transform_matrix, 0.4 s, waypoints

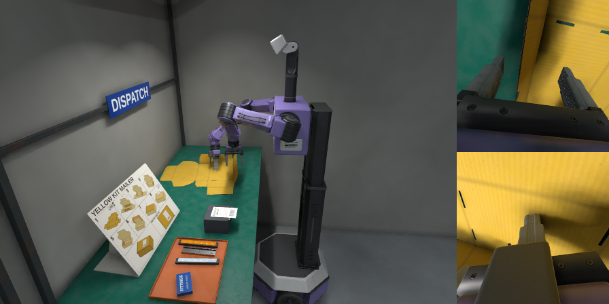R 498 -125 16, -5 34 -94, 39 -86 -33, 0. L 364 -64 83, 0 0 -100, 99 14 0, 84. Base. Camera 162 1462 797, 14 -91 -38, -99 -14 -3
right matrix: 0.919 0.391 -0.046 0.498 0.383 -0.859 0.341 -0.125 0.094 -0.332 -0.939 0.016; gripper: 0.000
left matrix: -0.144 0.990 -0.004 0.364 0.990 0.144 -0.005 -0.064 -0.004 -0.004 -1.000 0.083; gripper: 0.084
base: 0.000 0.000 0.000

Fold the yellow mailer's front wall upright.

right matrix: 0.919 0.389 -0.056 0.494 0.385 -0.860 0.336 -0.126 0.083 -0.331 -0.940 0.002; gripper: 0.005
left matrix: -0.143 0.990 -0.006 0.366 0.990 0.143 -0.004 -0.064 -0.003 -0.007 -1.000 0.069
